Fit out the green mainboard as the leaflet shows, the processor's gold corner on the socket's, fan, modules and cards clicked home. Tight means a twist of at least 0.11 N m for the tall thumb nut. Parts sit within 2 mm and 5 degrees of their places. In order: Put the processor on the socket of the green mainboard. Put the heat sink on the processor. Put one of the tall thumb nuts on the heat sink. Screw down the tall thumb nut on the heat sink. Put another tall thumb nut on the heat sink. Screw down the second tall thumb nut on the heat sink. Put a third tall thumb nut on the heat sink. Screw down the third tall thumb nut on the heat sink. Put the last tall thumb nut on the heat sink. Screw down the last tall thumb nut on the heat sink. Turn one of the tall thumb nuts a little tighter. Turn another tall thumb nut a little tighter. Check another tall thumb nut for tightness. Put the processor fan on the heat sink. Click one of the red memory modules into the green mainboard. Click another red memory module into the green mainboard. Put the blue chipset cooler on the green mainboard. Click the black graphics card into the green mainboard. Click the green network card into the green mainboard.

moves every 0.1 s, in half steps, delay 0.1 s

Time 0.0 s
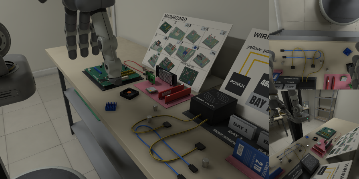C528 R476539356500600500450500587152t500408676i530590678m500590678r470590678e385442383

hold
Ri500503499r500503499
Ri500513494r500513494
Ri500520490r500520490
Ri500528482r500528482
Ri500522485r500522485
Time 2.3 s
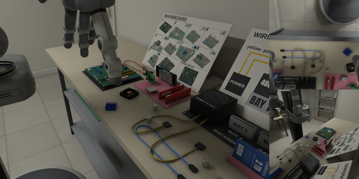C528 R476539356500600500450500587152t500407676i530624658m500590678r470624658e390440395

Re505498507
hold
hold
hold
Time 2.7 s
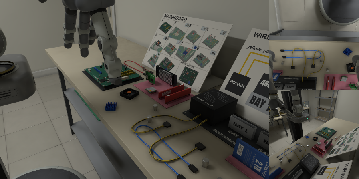C528 R476539356500600500450500587152t500407676i530624658m500590678r470624658e391440396

hold
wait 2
Re503500508
hold
hold
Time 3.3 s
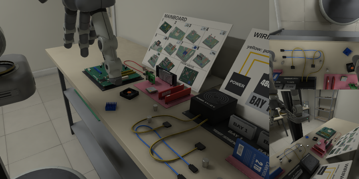C528 R476539356500600500450500587152t500407676i530624658m500590678r470624658e391440396

hold
hold
hold
hold
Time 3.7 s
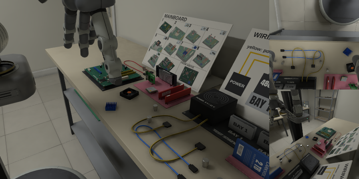C528 R476539356500600500450500587152t500407676i530624658m500590678r470624658e391440397

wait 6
Re503500508
hold
hold
hold
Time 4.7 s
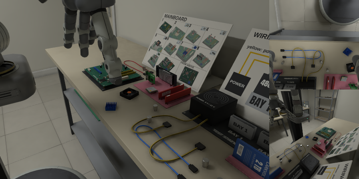C528 R476539356500600500450500587152t500407676i530624658m500590678r470624658e391440397

hold
hold
hold
hold
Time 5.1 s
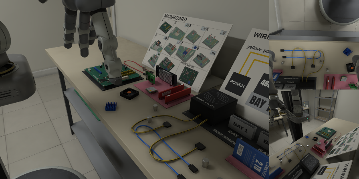C528 R476539356500600500450500587152t500407676i530624658m500590678r470624658e392440397

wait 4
Re503500508
R502502506500498500500t500506500m500494500
R509510520500490500500t500512500m500488500
R519520542500480500500m500489500
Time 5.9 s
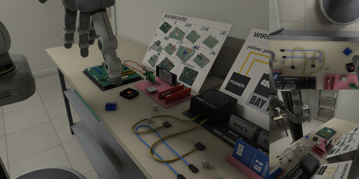C528 R476539356500600500450500587152t500408676i530624658m500589678r470624658e392440398

R533532567501466502500t500510499m500490499
R537538580503460501500t500508499m500490499
R538540582502458499500t500507500m500489500e522504484
R537538580502460499500t500507500m500488500e526506472
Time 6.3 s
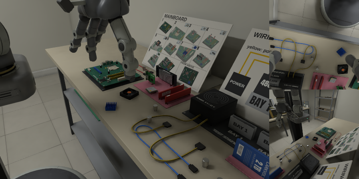C528 R482545369499600500432499573129t500422676i530624658m500574678r470624658e395440397

R546546598502448499500t500507500m500488500e540510458
R558556621503440501500t500507500m500488500
R560556625502440499500t500508500m500488500
R549548606502448499500t500508500m500488500
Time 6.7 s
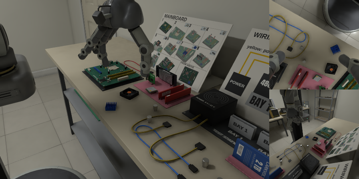C528 R491555387497600501412497548107t500430676i530624658m500560678r470624658e404442390

R543544597502450499500t500509500m500488497
R545546596502452499500t500509499m500488491e584536468
R545546596500454500500t500510499m500488486e590546466
R543544591500454500500t500510500m500488485e594558466
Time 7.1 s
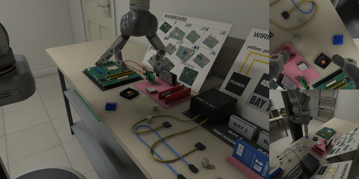C528 R501565410496600500401496510083t500438676i530623658m500544675r470623658e422449382

R537538580502460499500t500510500m500496492e587562469
R529532564502468499500t500511495m500496495e574560469
R524528555500472500500t500512490m500498498e571568466
R522524549500476500500t500512486e569576462
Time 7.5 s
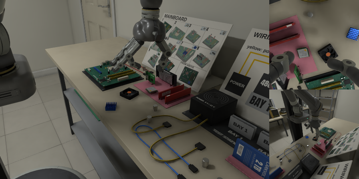C528 R510574428495600499402495479062t500450675i530623658m500534661r470623658e441463375

R518520538500482500500t500512486e556572467
R512518528500486500500t500509496i500500499m500493498r500500499e551576465
R511516524499488498500t500496504i500501499m500499500r500501499e550592456
R510514516501494497500t500498501e538578465
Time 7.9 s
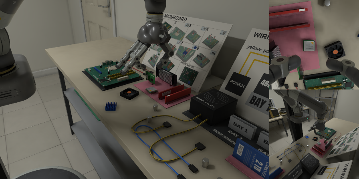C528 R513579437495600498407494464043t500465660i530623658m500531660r470623658e455480367

R505512509502498499500t500500496e523550481
R500510506500498500500t500504494e511522496
R499512504t500502498i500502498m500495499r500502498e504508501
R501512502500498500500t500507498i500499501m500486495r500499501e503504501
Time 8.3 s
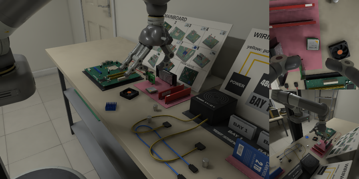C528 R515581439495600498408495460043t500464659i530622659m500531660r470622659e461492363

R500510500t500499500i500502498m500499500r500502498e502504499
R500510500t500501499i500504496m500505501r500504496e504506499
R500510500i500504496m500509503r500504496
R498510501i500504496r500504496
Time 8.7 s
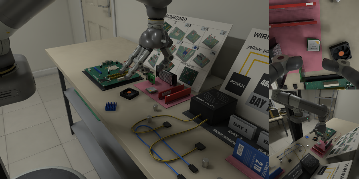C528 R515584440495600498409495460037t500466658i530622660m500526659r470622660e462493363

R498510501
R500510500
R499510498r500503497
R499508498
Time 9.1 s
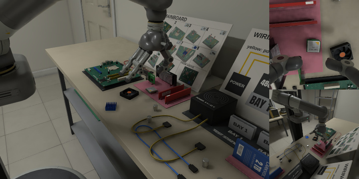C528 R515586440495600498409495460041t500467658i530622660m500531660r470622660e463494363

hold
hold
Rr500503497
R500502500
R500520500
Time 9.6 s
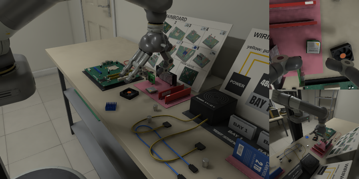C528 R515587440495600498409495460041t500467658i530622660m500531660r470620661e463495362

R498544501r500503497
R498556501e515532499
R498558501498502501500r500503497e516538498
R500550500r500503497
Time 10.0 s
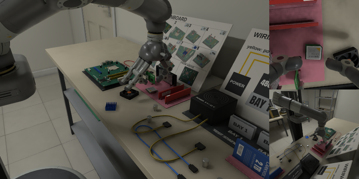C528 R515597440495600498409495460041t500467658i530622660m500531660r470619662e465499362

R500540500r500503497
R500522500r500503497
R498506501
Rr500505496
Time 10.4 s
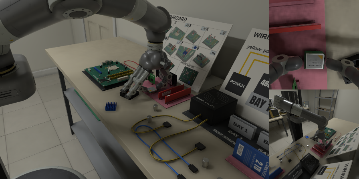C528 R515604440495600497408494460041t500467658i530622660m500531660r470616664e467504363

hold
hold
R499500498502500499500r500505496
R501500497t500504500i500503497m500497500r500504496
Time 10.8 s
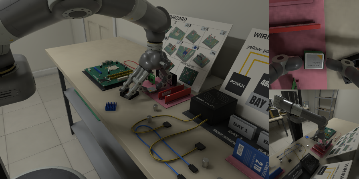C528 R514604440495600497408494460041t500467658i530622660m500531660r470621661e467504363

Rt500506500m500495500
Rr500503497
Rt500504500m500495500
Rt500503500m500495500
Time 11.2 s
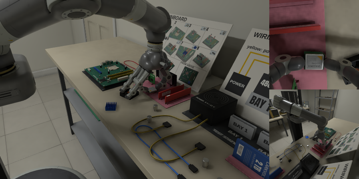C528 R515604439495600498408495460032t500471658i530621661m500527660r470620661e467504362

Rt500498500m500499500
Ri500502498m500498499r500502498
Rt500499499i500500499r500500499
Rt500501500i500499500m500497499r500499500
hold
Ri500502498r500502498
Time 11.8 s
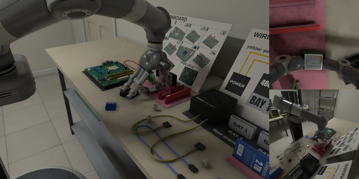C528 R515604439495600498408495460031t500471658i530617664m500525660r470617664e467504362

hold
hold
R500498500
R500492500
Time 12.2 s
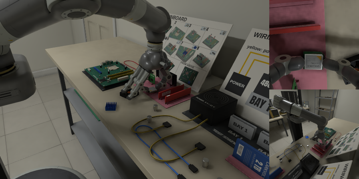C528 R515604439495600498408495460031t500471658i530614666m500525660r470614666e467504362

R498474501
R497452503
R491430512500506500500e486466503
R480424526500518500500e486464507
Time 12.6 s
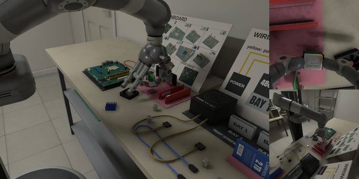C528 R514596440495600498408495461030t500471658i530614666m500525660r470614666e465500362

R458448555500538500500e497474522
R440480581498554501500e510490535
R433496592499560503500e519502542
R431500593501562502500e520504544
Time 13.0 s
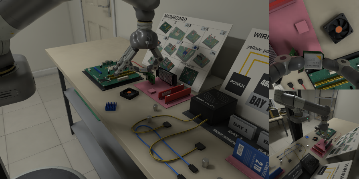C528 R504587454495600499400495493030t500471658i530614666m500525660r470614666e465495367

R431500593501562502500e519504548
R431500593501560502500e519506553
R431500593503560501500e520508555
R433500590502562499500e517506560
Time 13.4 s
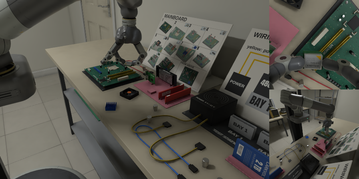C528 R488587475495600502408494540030t500471658i530614666m500525660r470614666e469496378

R431500591503562501500e515508567
R433502590503558501500e514512569
R443516578503550501500e515518565
R457532558503538501500e513522553
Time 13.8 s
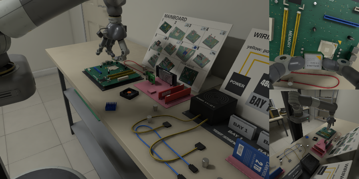C528 R473588495496600504436494577030t500471658i530614666m500525660r470614666e472497393

R477542530503522501500e513528529
R493546509e510526511
R500530500e507518502
Re503508497
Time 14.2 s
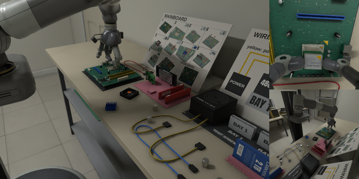C528 R468597501497600505448494585030t500471658i530614666m500525660r470614666e475502402

hold
Rt500502499i500505496r500505496
hold
hold
R502510499498500501500
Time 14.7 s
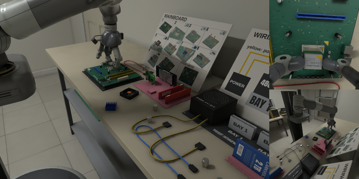C528 R468597501496600506447493585030t500471658i530615666m500525660r470615666e475503401

R503518501
R503518501497500499500
R500512500
R500508500
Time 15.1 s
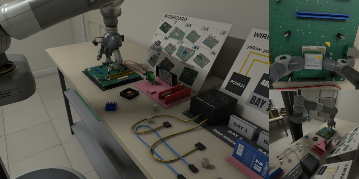C528 R469600501497600504447494585030t500471658i530615665m500525660r470615665e476504403

R500508500
R500508500
R498506501
R500504500
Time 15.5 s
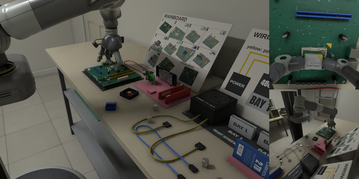C528 R469602501497600504448495585030t500471658i530615665m500525660r470615665e476505404

R500504500
hold
hold
R500500500
hold
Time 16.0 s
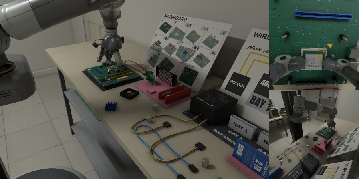C528 R469602501497600504448495585030t500471658i530615665m500525660r470615665e476505403

hold
hold
R500500500
hold
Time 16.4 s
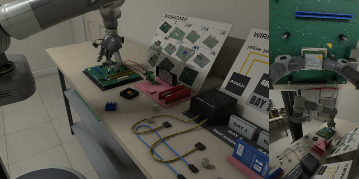C528 R469602501497600504448495585030t500471658i530615665m500525660r470615665e476505403

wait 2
Ri500502498r500502498
R500502500t500501500i500501499m500499500r500501499
Rt500499500i500501500m500501500r500501500
Rt500497500m500503500
Rt500496500m500504500
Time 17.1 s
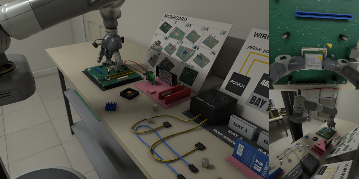C528 R469602501497600504447495585030t500471658i530613667m500525660r470613667e476504403

Rt500495500m500506500
R498502501t500495501i500506496m500508501r500505496
Rt500495501i500507494m500508501r500507494
Ri500507494m500508502r500507494
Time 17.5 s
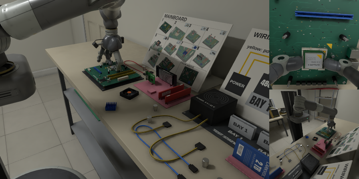C528 R469602501497600504448495585037t500467657i530616664m500528659r470616664e476505403

Rt500499500i500505496m500508502r500506495
R499496503i500504497m500508502
R499476503m500508503
R500454500
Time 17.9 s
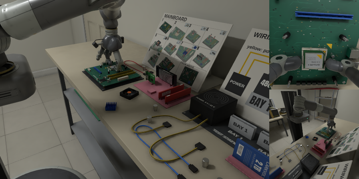C528 R469602501497600505447494585046t500465658i530624657m500533659r470624657e476504403

R499448498m500498500
R500458500m500495499e492482496
R503478501
R500494500
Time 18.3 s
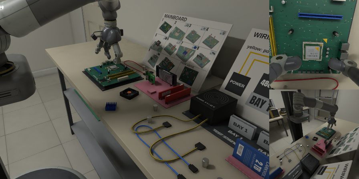C528 R469592501497600504447495585047t500465658i530625657m500536661r470625657e474499402

hold
hold
hold
Rt500493509i500494505m500507507r500495505
Rt500474518i500483512m500527517r500484512
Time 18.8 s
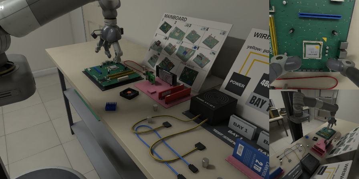C528 R469591501497600504447495585045t500465658i530625657m500533660r470624657e474499402

Rt500459519i500477516m500540518r500475517
Rt500453511i500474516m500544511r500475516
Ri500480511r500479511
Rt500481498i500487506
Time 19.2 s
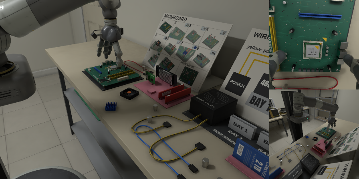C528 R469591501497600504447495585133t500422679i530600674m500578680r470600674e474499402

Rt500491497m500509498
Rm500506499
R500492500t500502499i500494500m500496499r500494500
R502468499t500511500i500488500m500488500r500488500
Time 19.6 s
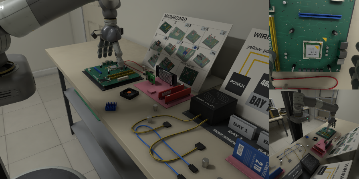C528 R469591501497600504447495585152t500409676i530590678m500590678r470590678e474499402

R505448490t500512500i500489500
R518452455498508501500t500510499i500489499m500489499r500490499e488474453
R533470420498516501500t500507499i500489499m500489499r500490499e487482422
R543488400500520500500t500506500i500489500m500488500r500489500e481486405
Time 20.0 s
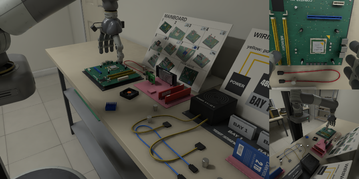C528 R472582494497600504451495587129t500422676i530576678m500574678r470576678e471494397

R542498393498522501500t500506500i500488500m500487500r500488500e476490403
R542500393498522501500t500507500i500487500m500487500r500488500e471492406
R544500393498520501500t500508500i500488500m500487500r500488500e466492412
R544500393498520501500t500508500i500488500m500487500r500488500e464494417
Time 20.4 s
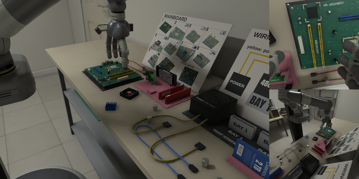C528 R481581471498600505466495594107t500429676i530561678m500559678r470562678e466491375

R544500393498522501500t500509499i500488500m500494500r500488500e460494423
R544500393497522499500t500510499i500495500m500495500r500495500e457494428
R542500393497520499500t500511500i500495500m500497500r500495500e455496435
R543500395498520501500t500511500r500497500e456496442
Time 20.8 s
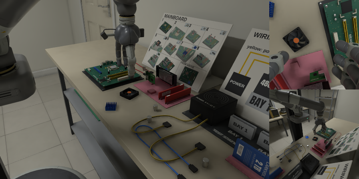C528 R492581446499600505482495598089t500438676i530550678m500550678r470551678e457490356

R545500395496522501500t500505500i500499500m500500501r500499500e456496448
R544500393496522499500t500501500i500497500m500498500r500498500e458498454
R544500393497520499500t500503500i500499500m500499500e458498455
R544500393498520501500t500502500r500499500e461498463
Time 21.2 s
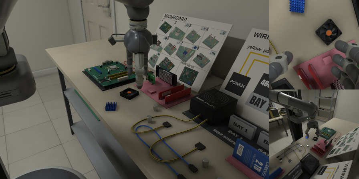C528 R502581422499600503498496600080t500445676i530548678m500548678r470549678e447490343

R544500393498522501500t500503500i500499500r500499500e465500468
R543500395497522499500t500501500e469502473
R542500393497522499500t500502500m500499500r500498500e474504475
R544500393498522501500t500503500i500501500m500500501r500499500e480506480
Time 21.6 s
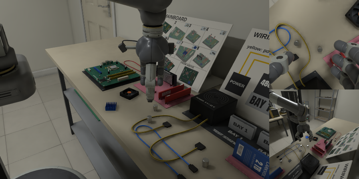C528 R512581398499600503515497599077t500447676i530547678m500548678r470548678e438491335

R544500393498520501500i500499500m500499500r500499500e484506485
R545500395497520499500m500499500r500499500e489508487
R543500395497522499500i500501500m500500499r500501500e494510489
R545500395497522499500t500501500i500501500m500501500e500510494
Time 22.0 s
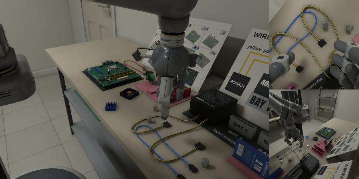C528 R522581374500600503531497595074t500449676i530547678m500547678r470547678e435493331

R544500393497520499500m500501500r500501500e505514496
R542500393496520501500e513516500
R543500395496522501500e518520502
R545500395497522499500e523522505
